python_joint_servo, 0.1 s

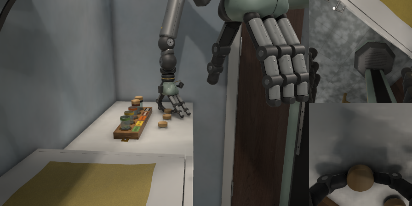R joints 30 91 -103 100 -17 -9 -18, 158 -561 6, 0 0 -100, -35 94 0, 33, tips 0 -27 129, 23 101 131, 0 24 131, -23 101 130. L joints 108 47 -114 124 -74 4 -105, 433 219 290, 0 0 -100, 0 -100 0, 126, tips 0 76 145, 23 -74 147, 0 -74 147, -23 -74 147. Torso joints 854. Base. Camera 711 522 360, -40 -88 -25, -91 41 -2
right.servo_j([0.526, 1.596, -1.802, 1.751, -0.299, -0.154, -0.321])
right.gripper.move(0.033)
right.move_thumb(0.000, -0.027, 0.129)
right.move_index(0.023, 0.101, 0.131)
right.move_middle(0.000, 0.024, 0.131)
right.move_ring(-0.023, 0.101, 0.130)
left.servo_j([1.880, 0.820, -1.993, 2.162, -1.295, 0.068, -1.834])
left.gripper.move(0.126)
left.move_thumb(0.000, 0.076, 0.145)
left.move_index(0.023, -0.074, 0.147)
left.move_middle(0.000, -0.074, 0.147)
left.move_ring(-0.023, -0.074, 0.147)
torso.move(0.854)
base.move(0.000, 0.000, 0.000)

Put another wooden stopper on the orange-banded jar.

right.servo_j([0.527, 1.598, -1.801, 1.753, -0.301, -0.155, -0.321])
right.gripper.move(0.018)
right.move_thumb(0.000, -0.024, 0.127)
right.move_index(0.023, 0.099, 0.132)
right.move_middle(0.000, 0.018, 0.128)
right.move_ring(-0.023, 0.099, 0.132)
